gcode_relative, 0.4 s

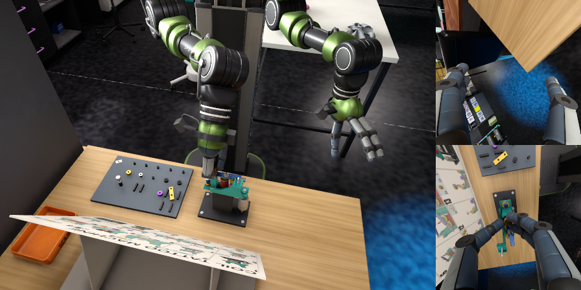R 542 76 1023, -7 0 -100, -99 9 7, 6, tips 0 -16 145, 12 5 146, -12 10 147. L 413 404 1009, 61 33 -72, -63 -34 -70, 126, tips 0 75 145, 12 -74 147, -12 -74 147. Base. Camera 952 165 1533, -68 -13 -72, -20 98 1

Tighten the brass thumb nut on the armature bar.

T1 G91 G1 X0.7 Y1.2 Z-0.7 A-0.1 B-0.2 C13.3 S0.0
T1 M100 (thumb) 0.0 7.4 -2.1
T1 M100 (index) 0.0 -3.9 -1.5
T1 M100 (middle) 0.0 -4.6 -1.9
T2 G91 G1 X0.1 Y-0.4 Z0.1
